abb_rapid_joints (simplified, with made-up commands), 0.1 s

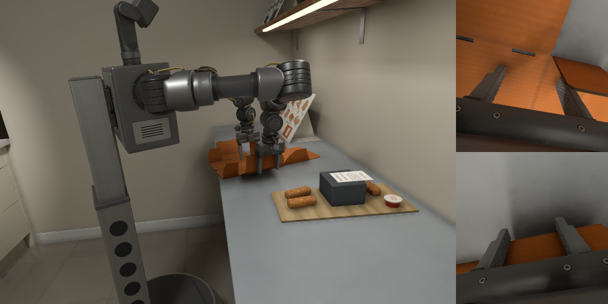R joints 93 33 -113 110 -60 -3 83, 481 -188 47, 2 17 -99, -99 13 0, 70. L joints 91 8 -116 80 -60 7 66, 551 75 15, -1 -8 -100, 99 -13 0, 78. Torso joints 780. Base. Camera -137 -1092 490, 42 85 -31, 88 -46 -8
T_ROB_R: MoveAbsJ [93.0,32.9,-112.5,109.7,-59.7,-3.0,82.5], v10, fine, tool0;
T_ROB_R: g_MoveTo 69.9;
T_ROB_L: MoveAbsJ [90.6,7.9,-115.9,80.1,-60.4,6.8,66.1], v10, fine, tool0;
T_ROB_L: g_MoveTo 77.8;
Set_torso [780.0];
Set_base [0.0,0.0,0.0];

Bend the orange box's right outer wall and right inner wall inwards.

T_ROB_R: MoveAbsJ [95.4,30.3,-110.6,109.7,-61.8,-0.6,85.8], v200, fine, tool0;
T_ROB_L: MoveAbsJ [89.6,7.9,-116.3,79.3,-59.5,6.4,65.5], v40, fine, tool0;
